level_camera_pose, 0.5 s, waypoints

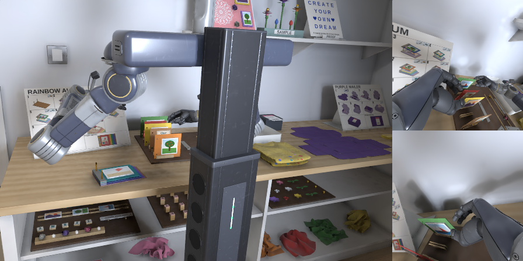R -100 466 1600, -85 42 -32, -38 -5 92, 18, tips 15 31 124, 23 63 125, 6 64 125, -10 40 66, -22 39 59. L -296 345 1357, 84 42 34, 37 0 -93, 17, tips 15 -31 124, 24 -63 125, 6 -63 125, -10 -40 66, -22 -39 60. Base. Camera 556, 2 30 95, 100 -6 0
R475616650415542468462495592018t500500500i500500500m500500500r500500500l500500500 L426586589584542534537500407017t500500500i500500500m500500500r500500500l500500500 B500500500

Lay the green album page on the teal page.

R465622646415542469464496593018m500499500r500500499
